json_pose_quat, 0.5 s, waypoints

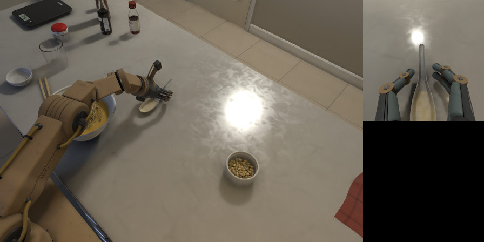R 612 181 33, 72 6 -69, 9 -100 1, 33, tips 0 -24 122, 10 23 123, -10 23 123. Camera 165 -312 693, 47 42 -78, 69 -72 3
{"arm": {"position": [0.612, 0.181, 0.033], "rotation": [0.014, -0.919, -0.042, -0.391], "gripper": 0.033, "thumb": [0.000, -0.024, 0.122], "index": [0.010, 0.023, 0.123], "middle": [-0.010, 0.023, 0.123]}}

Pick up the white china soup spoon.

{"arm": {"position": [0.612, 0.182, 0.032], "rotation": [0.015, -0.919, -0.042, -0.392], "gripper": 0.023, "thumb": [0.000, -0.019, 0.122], "index": [0.010, 0.018, 0.123], "middle": [-0.010, 0.018, 0.123]}}
